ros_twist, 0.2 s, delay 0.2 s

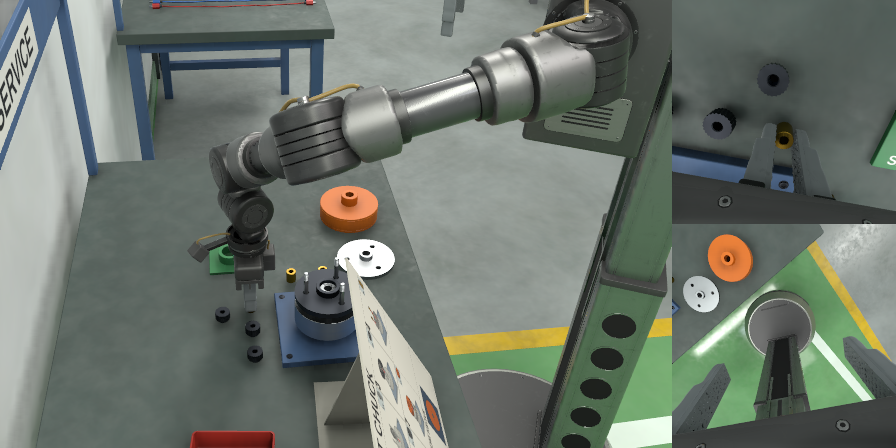R 300 -101 410, 0 0 -100, 0 -100 0, 110. L 534 351 26, 0 0 -100, 42 -91 0, 17. Base. Camera 130 1256 957, 21 -76 -61, -96 -29 3

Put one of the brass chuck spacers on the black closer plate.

right_twist: {linear: {x: 0.000, y: 0.000, z: 0.000}, angular: {x: 0.00, y: 0.00, z: 0.00}}
right_gripper: {position: 0.110}
left_twist: {linear: {x: -0.034, y: 0.006, z: 0.201}, angular: {x: 0.00, y: 0.00, z: 0.00}}
left_gripper: {position: 0.000}
cmd_vel: {linear: {x: 0.000, y: 0.000}, angular: {z: 0.00}}
